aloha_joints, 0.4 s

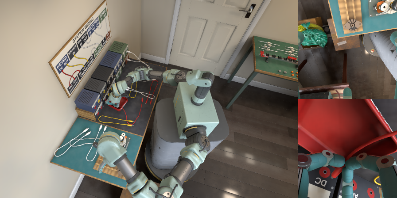R joints 57 37 -54 109 102 -136 32, 535 -225 31, 28 -10 -95, 28 96 -2, 2, tips 0 -13 133, 4 3 132, -8 5 131. L joints 121 48 -93 97 -118 136 -90, 458 282 310, 0 0 -100, 0 -100 0, 142, tips 0 82 147, 71 -41 147, -71 -41 147. Torso joints 259. Base. Camera 359 513 1190, -7 -56 -83, -100 6 5
[2.108, 0.846, -1.624, 1.695, -2.058, 2.376, -1.562, 1.00, 0.000, 0.082, 0.147, 0.071, -0.041, 0.147, -0.071, -0.041, 0.147, 0.994, 0.638, -0.940, 1.900, 1.777, -2.380, 0.551, 0.02, 0.000, -0.013, 0.133, 0.004, 0.003, 0.132, -0.008, 0.005, 0.131, 0.259, 0.000, 0.000, 0.000]

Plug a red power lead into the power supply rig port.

[2.108, 0.846, -1.624, 1.695, -2.058, 2.376, -1.562, 1.00, 0.000, 0.082, 0.147, 0.071, -0.041, 0.147, -0.071, -0.041, 0.147, 0.977, 0.631, -0.920, 1.878, 1.741, -2.364, 0.511, 0.00, 0.000, -0.009, 0.130, -0.001, -0.001, 0.128, -0.005, 0.003, 0.129, 0.259, 0.000, 0.000, 0.000]
